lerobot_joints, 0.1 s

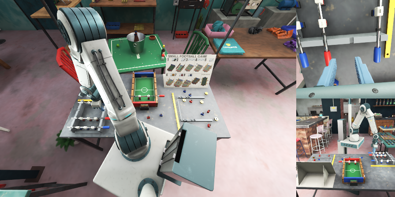R joints 43 31 22 132 -32 22 -17, 396 -144 134, 0 0 -100, 39 -92 0, 35. Torso joints 594. Base. Head -67 56. Camera -49 85 813, 22 -52 -83, -92 -39 0
{"j1.pos": 42.5, "j2.pos": 31.2, "j3.pos": 22.0, "j4.pos": 132.2, "j5.pos": -31.7, "j6.pos": 21.7, "j7.pos": -16.5, "grip.pos": 32, "t1.pos": 593.8, "forward.pos": 0.0, "left.pos": 0.0, "turn_left.pos": 0.0, "pan.pos": -67.3, "tilt.pos": 56.1}

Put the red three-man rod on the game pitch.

{"j1.pos": 33.5, "j2.pos": 33.6, "j3.pos": 22.4, "j4.pos": 127.0, "j5.pos": -30.0, "j6.pos": 24.5, "j7.pos": -9.8, "grip.pos": 32, "t1.pos": 593.5, "forward.pos": 0.0, "left.pos": 0.0, "turn_left.pos": 0.0, "pan.pos": -67.2, "tilt.pos": 56.0}
